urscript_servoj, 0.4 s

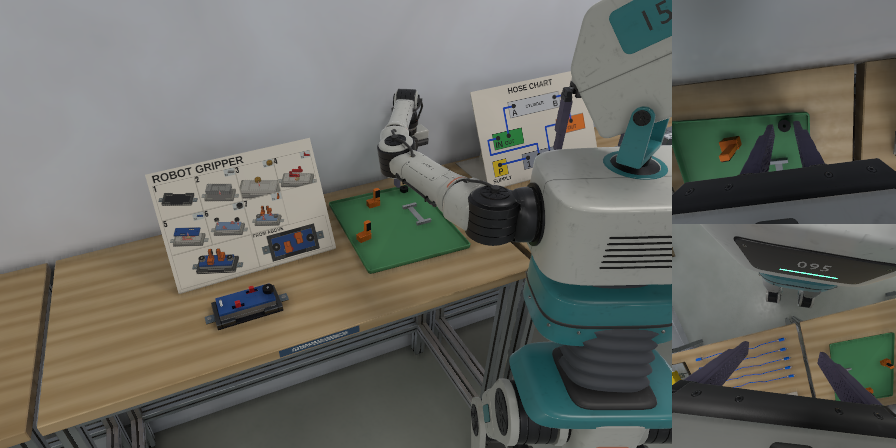R joints 133 18 -84 100 -45 99 -92, 290 -22 320, 0 0 -100, 0 100 0, 128. L joints 86 34 -81 46 -97 92 36, 616 352 45, 0 0 -100, 41 -91 0, 36. Torso joints 335. Base. Camera -736 478 868, 81 5 -59, 3 -100 -5
servoj([2.3279, 0.3055, -1.4732, 1.7455, -0.7924, 1.7292, -1.5986]) # right
rq_move(0) # right
servoj([1.4967, 0.5869, -1.4086, 0.8101, -1.6993, 1.6136, 0.6327]) # left
rq_move(183) # left
set_torso([0.335])
set_base([0.000, 0.000, 0.0000])

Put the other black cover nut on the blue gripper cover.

servoj([2.3277, 0.3047, -1.4735, 1.7445, -0.7927, 1.7294, -1.5991]) # right
servoj([1.4856, 0.5813, -1.4104, 0.7965, -1.7012, 1.5998, 0.6248]) # left
set_base([0.000, 0.000, 0.0004])
